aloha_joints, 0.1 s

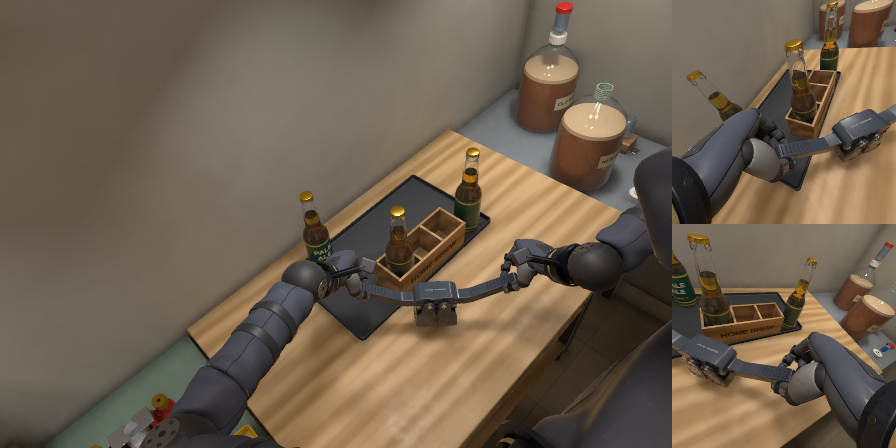R joints 65 56 -109 137 8 -82 136, 402 -175 145, 18 30 -94, 86 -52 0, 8, tips 17 30 124, 17 61 125, 7 45 62, -10 43 56, -22 41 51. L joints 66 40 -88 94 71 -36 30, 544 61 144, -18 -30 -94, -85 52 0, 8, tips 16 -30 124, 16 -61 125, 6 -45 63, -11 -42 56, -22 -41 51. Torso joints 745. Camera 50 289 944, 63 -25 -74, -49 -86 -13
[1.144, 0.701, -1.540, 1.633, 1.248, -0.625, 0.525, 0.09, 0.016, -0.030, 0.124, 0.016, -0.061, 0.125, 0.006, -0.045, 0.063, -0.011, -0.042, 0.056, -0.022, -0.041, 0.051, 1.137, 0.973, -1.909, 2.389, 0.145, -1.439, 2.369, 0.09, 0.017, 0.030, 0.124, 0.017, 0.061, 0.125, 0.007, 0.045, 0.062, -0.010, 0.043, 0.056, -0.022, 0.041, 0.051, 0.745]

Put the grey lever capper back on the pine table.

[1.109, 0.668, -1.577, 1.608, 1.199, -0.572, 0.538, 0.00, 0.019, -0.061, 0.110, 0.021, -0.029, 0.109, 0.006, -0.045, 0.063, -0.011, -0.042, 0.056, -0.021, -0.041, 0.052, 1.069, 0.987, -1.970, 2.370, 0.037, -1.436, 2.435, 0.00, 0.020, 0.064, 0.109, 0.021, 0.030, 0.109, 0.007, 0.045, 0.063, -0.010, 0.044, 0.056, -0.021, 0.041, 0.052, 0.744]
